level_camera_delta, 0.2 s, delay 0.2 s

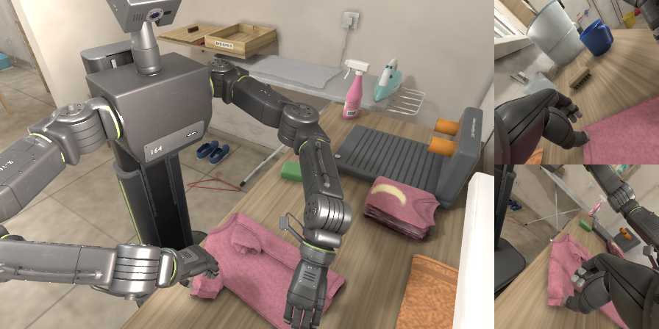R -111 579 357, 5 100 5, 65 -7 76, 25, tips 13 21 105, 18 58 105, 4 58 105, -10 59 103, -23 61 92. L 91 584 284, -3 100 -8, 40 9 91, 24, tips 13 -21 105, 18 -58 106, 3 -57 106, -11 -58 102, -23 -60 92. Base. Camera 647, 0 62 79, 100 0 0

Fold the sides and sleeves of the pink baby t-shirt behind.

R509523504497474502495t500505499i500498499m500498499r500498500l500499500 L499522498506500497498t500500500i500501500m500501500r500500500l500500500 B500500500
